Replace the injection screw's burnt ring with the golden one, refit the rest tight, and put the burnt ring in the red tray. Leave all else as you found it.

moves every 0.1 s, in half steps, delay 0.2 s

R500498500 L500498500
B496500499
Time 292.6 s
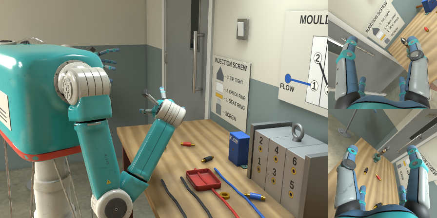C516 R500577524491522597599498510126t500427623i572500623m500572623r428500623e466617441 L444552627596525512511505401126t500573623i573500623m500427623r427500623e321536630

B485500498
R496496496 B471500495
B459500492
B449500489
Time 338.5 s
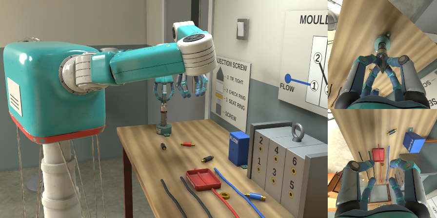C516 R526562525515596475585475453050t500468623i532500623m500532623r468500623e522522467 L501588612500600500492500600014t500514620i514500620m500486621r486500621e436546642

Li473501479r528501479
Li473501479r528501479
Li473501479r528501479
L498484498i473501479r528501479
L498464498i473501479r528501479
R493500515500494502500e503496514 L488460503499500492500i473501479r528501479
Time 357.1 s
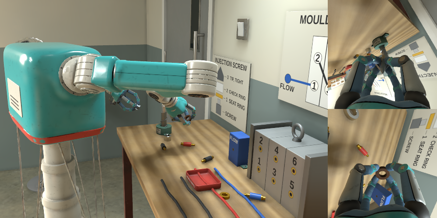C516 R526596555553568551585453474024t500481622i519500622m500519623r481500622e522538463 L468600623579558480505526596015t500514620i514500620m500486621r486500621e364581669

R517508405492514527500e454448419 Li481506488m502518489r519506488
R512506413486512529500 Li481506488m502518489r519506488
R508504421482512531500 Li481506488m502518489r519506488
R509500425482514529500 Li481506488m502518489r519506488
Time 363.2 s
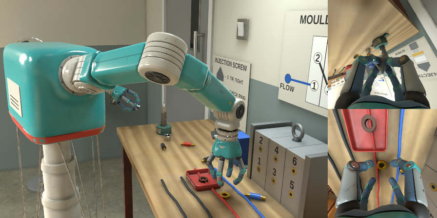C516 R546614471500600500587500451050t500468623i532500623m500532623r469500623e500521432 L468600623579558480505526596015t500514620i514500620m500486621r486500621e364581669

R499542490t500506498i491500498m500491497r509500498 Li481506488m502518489r519506488
R500540494t500500501i500500501m500501501r499500501 Li481506488m502518489r519506488
R500532498t500503499i496500499m500495499r504500499 Li481506488m502518489r519506488
R500520498t500499501i503500501m500503501r497500501 Li481506488m502518489r519506488
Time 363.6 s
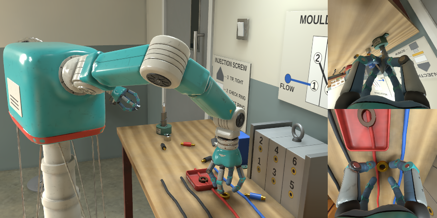C516 R546622469500600500587500451039t500473622i526500622m500525622r474500622e502524433 L468600623579558480505526596015t500514620i514500620m500486621r486500621e364581669

R498508500 Li481506488m502518489r519506488
R498500500 Li481506488m502518489r519506488
Rm500503501r498500501 Li481506488m502518489r519506488
Rt500506501i495500501m500495501r505500501 Li481506488m502518489r519506488
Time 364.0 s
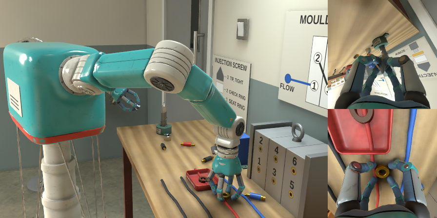C516 R546626469500600500587500451040t500473623i527500623m500526622r473500622e503525434 L468600623579557480505526596015t500514620i514500620m500486621r486500621e364581669

Rt500506500i495500500m500495500r505500500 Li481506488m502518489r519506488
Rt500508497i488500496m500488496r512500496 Li481506488m502518489r519506488
Rt500514494i479500491m500479491r521500491 Li481506488m502518489r519506488
Rt500515493i478500489m500478489r522500489 Li481506488m502518489r519506488
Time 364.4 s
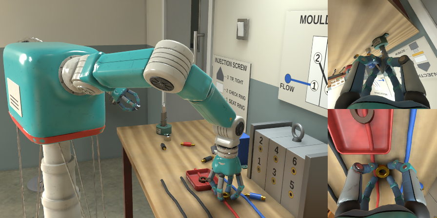C516 R546626469500600500587500451030t500478623i522500622m500522622r478500622e503525434 L468600623579558480505526596015t500514620i514500620m500486621r486500621e364581669

Ri481500491m500481491r519500491 Li481506488m502518489r519506488
Li481506488m502518489r519506488
Li481506488m502518489r519506488
Lt500486492i481506488m502518489r519506488
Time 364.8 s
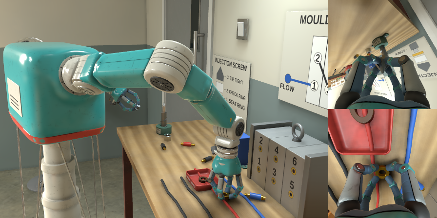C516 R546626469500600500587500451025t500481622i519500621m500519621r481500621e503525434 L468600623579558480505526596015t500514620i514500620m500486621r486500621e364581669

R500488500 Li481506488m502518489r519506488
R500466500 Li481506488m502518489r519506488
R498442506502500498500 Li481506488m502518489r519506488
R496426522506498494500 Li481506488m502518489r519506488
